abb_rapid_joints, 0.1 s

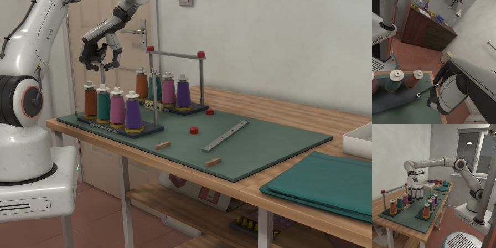R joints -59 37 64 -6 117 -157, 267 558 169, 0 1 -100, -100 10 0, 4, tips 25 48 154, 26 86 156, 9 61 105, -14 57 94, -30 55 85. Torso joints 424. Base. Camera 281 -1173 466, 15 95 -28, 99 -17 -3
MoveAbsJ [-58.7,37.4,63.7,-6.0,117.3,-157.0], vmax, fine, tool0;
g_MoveTo 4.4;
Set_thumb [24.5,47.8,154.4];
Set_index [25.7,85.6,156.2];
Set_middle [9.2,61.4,105.4];
Set_ring [-13.9,56.8,94.1];
Set_little [-30.0,55.1,84.9];
Set_torso [424.4];
Set_base [0.0,0.0,0.0];

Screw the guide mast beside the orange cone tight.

MoveAbsJ [-59.5,40.2,59.4,-11.3,123.8,-162.8], vmax, fine, tool0;
Set_thumb [24.6,47.9,154.4];
Set_index [24.9,84.5,156.0];
Set_middle [9.2,61.5,105.6];
Set_ring [-14.0,57.5,93.1];
Set_little [-29.7,55.0,85.0];
